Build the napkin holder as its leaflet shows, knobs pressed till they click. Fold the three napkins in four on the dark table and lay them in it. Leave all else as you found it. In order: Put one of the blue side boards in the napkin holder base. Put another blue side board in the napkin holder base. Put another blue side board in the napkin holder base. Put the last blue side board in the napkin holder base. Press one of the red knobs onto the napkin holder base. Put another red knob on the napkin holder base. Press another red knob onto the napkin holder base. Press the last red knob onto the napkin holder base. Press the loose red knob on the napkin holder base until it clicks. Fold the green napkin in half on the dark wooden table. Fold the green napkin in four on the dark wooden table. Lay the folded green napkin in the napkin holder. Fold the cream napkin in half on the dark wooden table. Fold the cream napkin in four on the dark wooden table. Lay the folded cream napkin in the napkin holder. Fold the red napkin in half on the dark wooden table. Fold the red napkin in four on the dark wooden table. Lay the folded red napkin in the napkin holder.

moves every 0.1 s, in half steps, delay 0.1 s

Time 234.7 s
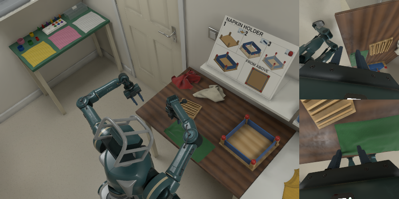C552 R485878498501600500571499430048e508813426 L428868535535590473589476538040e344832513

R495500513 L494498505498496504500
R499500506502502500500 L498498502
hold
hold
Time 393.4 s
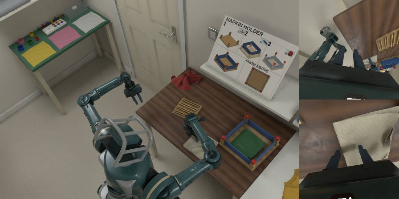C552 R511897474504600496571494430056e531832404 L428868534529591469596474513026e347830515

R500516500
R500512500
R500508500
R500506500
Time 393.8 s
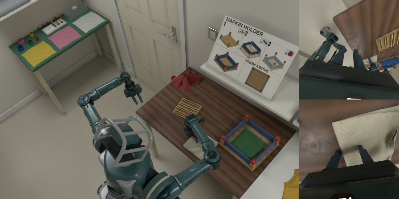C552 R511900474504600496571494430056e531833405 L428868534529591469596474513026e347830515

hold
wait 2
R500504500500500498496
R502504498
R504504496498500500491
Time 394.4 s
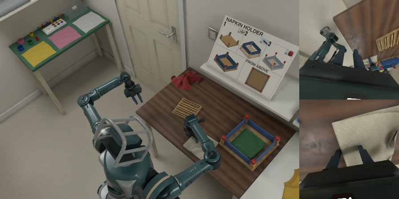C552 R511900474504600497571495430053e531834404 L427868534529591469596474513026e347830515

R505502493498500500500
R505502493498500498496
R506502495
R506502495500500500495
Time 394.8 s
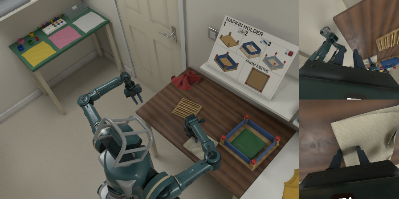C552 R511900473504600496571494430044e531834404 L427868534529591469596474513026e347830515

R506502495
R506502495500500500495
R504502496
R504502496498500498496
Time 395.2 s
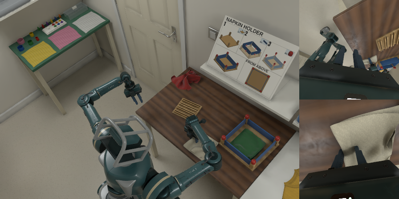C552 R512900472504600497572495430035e532834403 L427868534529591469596474513026e347830515

R504502496
R504502498500500500495
R506502495
R504500498500500500496
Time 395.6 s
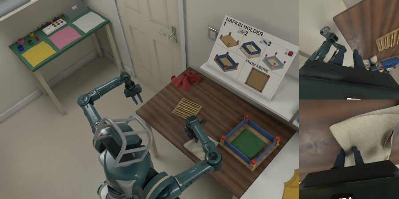C552 R513900472504600496572494430026e532833402 L427868534529591469596474513026e347830515

R504500498
R502500498500500500495
R504500496
R504502498500500500496
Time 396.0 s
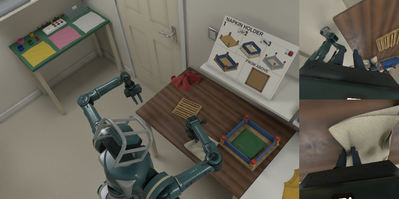C552 R514900471505600496572494430017e532833402 L427868534529591469596474513026e347830515

R504500498
R502500498500500500496
R504500496
R504500496500500500495
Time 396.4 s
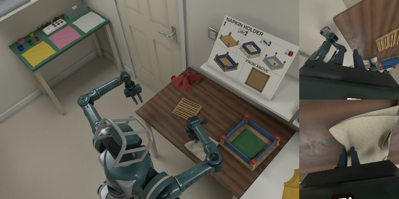C552 R514900470505600496572494430012e533833401 L427868534529591469596474513026e347830515

hold
R504500498
R504500498
R504500498
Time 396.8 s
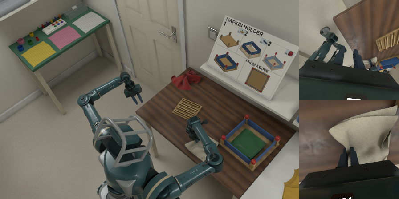C552 R515900470505600496571494430009e533833400 L427868534529591469596474513026e347830515

R502500498
hold
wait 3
R500498500
R502494500
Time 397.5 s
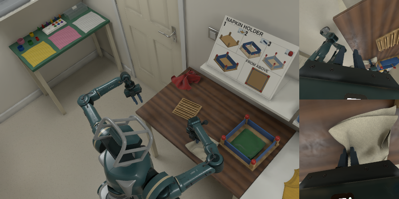C552 R515900469505600496572494430009e533833400 L427868534529591469596474513026e347830515

R502488498502502502500
R504482496
R504476496502500502500
R504472496500500504500
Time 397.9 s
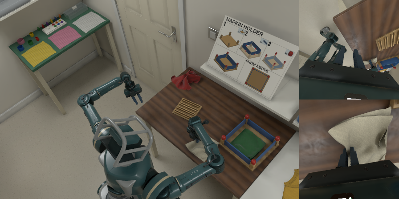C552 R516897469504600497571495430009e534832398 L428868534529591469596474513026e347830515

R507468493500500504500
R509464491502500504500
R509460489
R509460489502500502500
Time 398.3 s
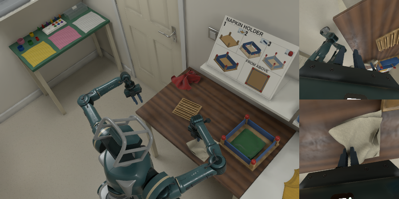C552 R517890467501600498571498430009e535829396 L428868534529591469596474513026e347830515

R509466491502500502500
R507476493
R504484498500500502500
R502490500
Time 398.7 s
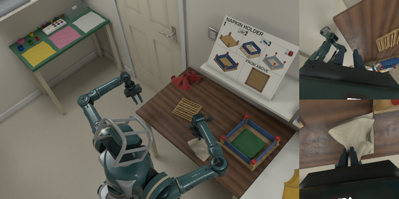C552 R519883465500600500571500430009e537826392 L428868534529591469596474513026e347830515

hold
hold
hold
R502496496
R505490493
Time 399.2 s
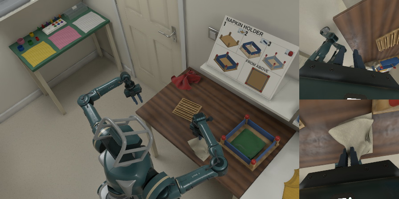C552 R519883465500600500571500430009e537826392 L427868534529591469596474513026e347830515

R509482489
R511478485502500500500
R514470481
R518462476500504500500
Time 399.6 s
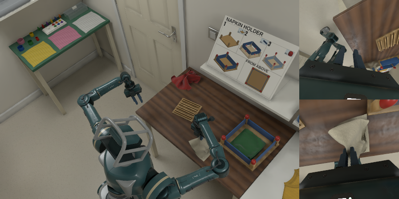C552 R521879463500600500571500430009e537824389 L428868534529591469596474513026e347830515

R520456474500508500500
R517458472500514500500
R517458470500520500500
R517458470500524500500
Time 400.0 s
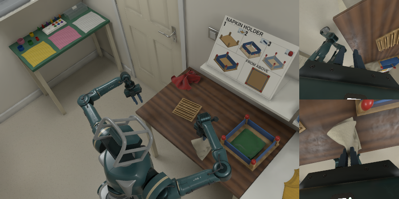C552 R525870457500600501565500424009e539821383 L428868534529591469596474513026e347830515

R513462473498526500500e501476474
R510468479498524500500
R508476483500520500500
R507484487500514500500
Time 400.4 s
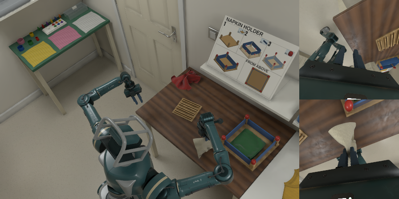C552 R528862452500600500551500414009e539816377 L428868534529591469596474513026e347829515

R503490494
R502496498500502500500
R502500500500502500500
hold
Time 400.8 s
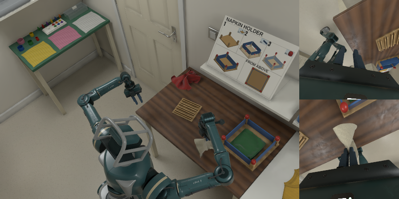C552 R529860450500600501547500412005e539815376 L427868534529591469596474513026e347830515

R500500500
hold
hold
hold
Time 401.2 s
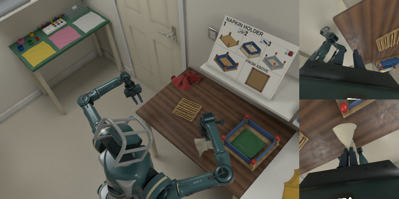C552 R529860450500600500546500411005e539815376 L427868534529591469596474513026e347830515

R500500498 B501500500
R500500496 B502501500
R499500494 B503502500
R499500492 B503503500
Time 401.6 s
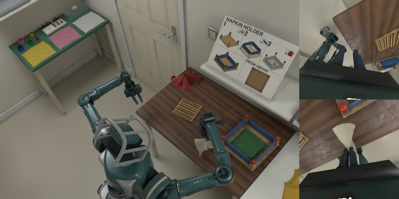C552 R529860450500600500546500411005e540815375 L428868534529591469596474513026e347829515

R497500488 B504504500
R497500486 B505505500
R498500484 B506505500
R498500482 B507506500
